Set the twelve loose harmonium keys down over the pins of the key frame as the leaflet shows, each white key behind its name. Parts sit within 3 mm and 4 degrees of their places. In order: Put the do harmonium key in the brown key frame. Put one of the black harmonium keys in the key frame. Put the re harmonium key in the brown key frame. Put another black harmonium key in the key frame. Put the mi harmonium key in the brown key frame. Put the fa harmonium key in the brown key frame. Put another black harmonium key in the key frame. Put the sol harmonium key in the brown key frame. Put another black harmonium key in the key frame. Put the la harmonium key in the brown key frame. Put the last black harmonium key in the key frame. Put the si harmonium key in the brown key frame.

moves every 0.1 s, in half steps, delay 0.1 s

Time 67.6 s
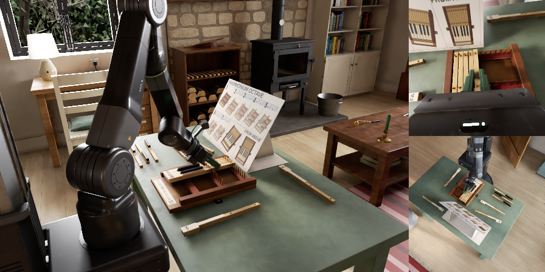C523 R511634493564571530542500409011e462499465

R501498498500500500510
R501498498500500500506
hold
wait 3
R499492497
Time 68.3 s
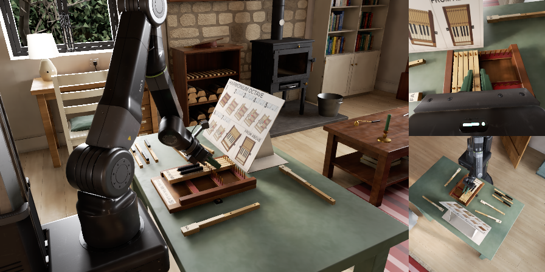C523 R511634493564571530542500409017e463499465

R499480497
R497466497500502500513
R495456496
R488452493
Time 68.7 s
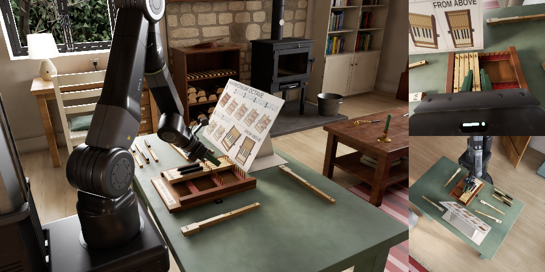C523 R510628493564571529541500409017e460494456

R479448488
R473452486
R473464486
R482480491
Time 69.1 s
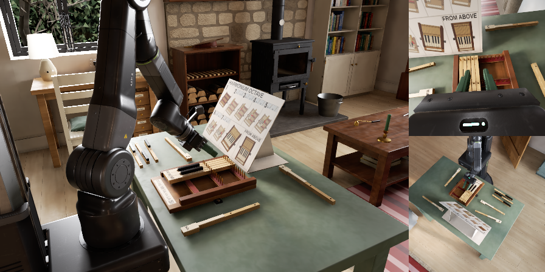C523 R505618491564571529541500409030e454487443

R493492495
hold
hold
B500503500
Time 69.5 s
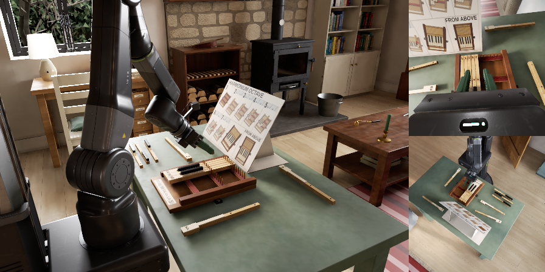C523 R504616490564571529541500409030e453486442

B499510500
B498521500
R497500501 B498532500
B497542500
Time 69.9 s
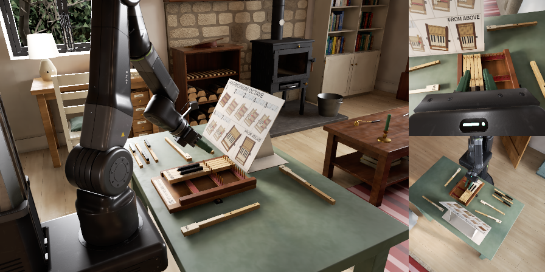C523 R501616495564571529541500409030e449486449

B496550501
B496557501
B496561500
B496563500
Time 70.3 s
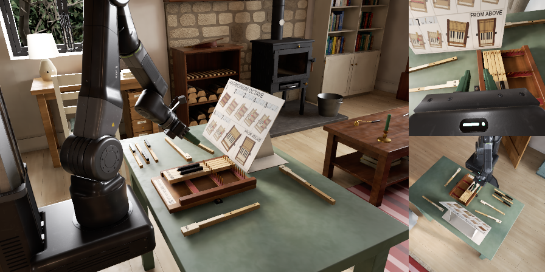C523 R488616515564571529541500409030e436486470

B495564500
B495563500
B496560501
B497554501
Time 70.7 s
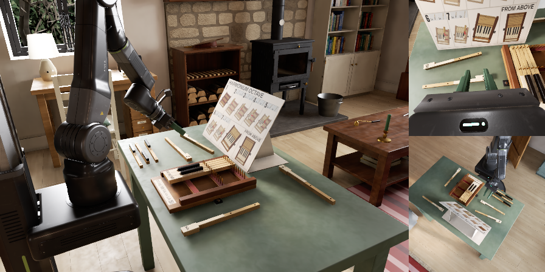C523 R473616540564571529541500409030e421486494

B497547500
B497538500
B498528500
B499518500
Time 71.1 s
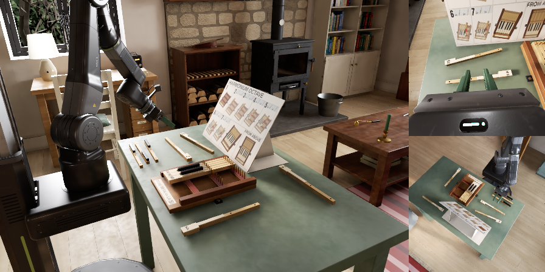C523 R463616556564571529541500409030e412486509

hold
hold
hold
hold
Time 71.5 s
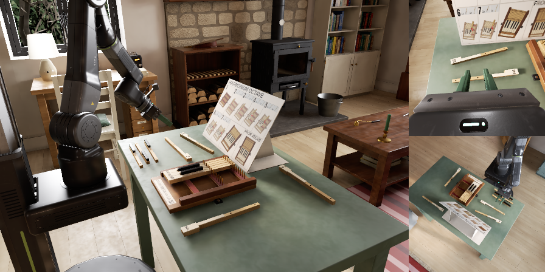C523 R462616559564571529541500409030e411486510

hold
hold
hold
R502488501500494500500
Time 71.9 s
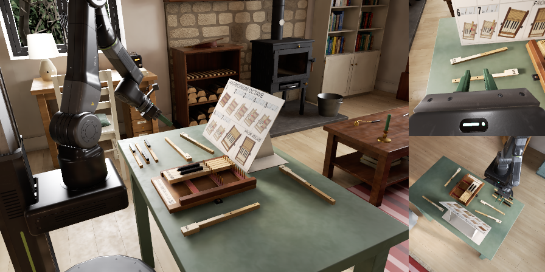C523 R462616559564571529541500409030e411486510

R503476503500484500500
R504474506500472500500
R504478508500462500500
R502484511499452502500
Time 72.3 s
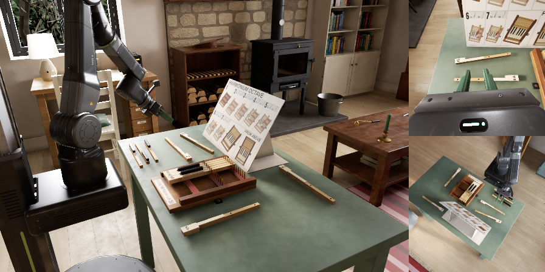C523 R462612560557571541559500419030e410484502

R500492511497446503500
R501500509499450502500e524500481
R502504511502456501500e530504494
R502506511503458499500e531506507
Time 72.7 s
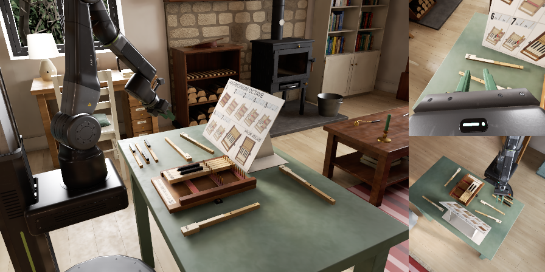C523 R463611563537572559584500446030e414484497

R498516510503452499500
R500524511504444499500
R501530509505442498500
R500532506503442497500
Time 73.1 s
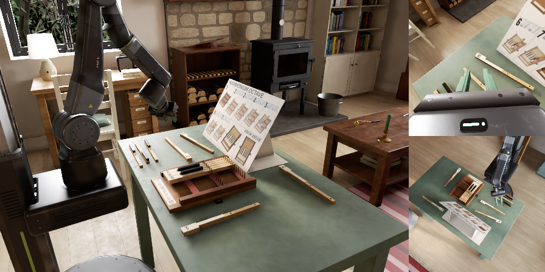C523 R463616565511570571599500485030e427488502

R498536506501442498500
R496540505498442499500
R496542501497446501500
R496542499497454501500
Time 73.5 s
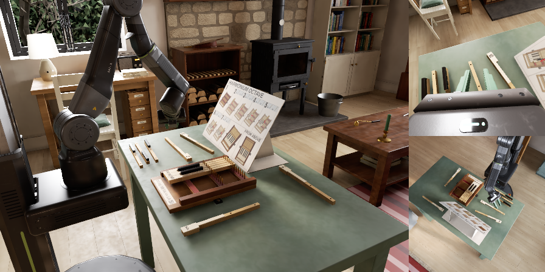C523 R462625566480570569596499528030e442496510

R498536499497466501500
R496526499498476499500
R496512499500488500500
R498502499500496500500
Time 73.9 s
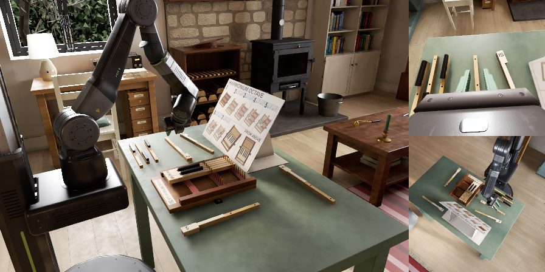C523 R462631566467571563589500546030e449502515

hold
hold
hold
R498502499
R496518501500502500500
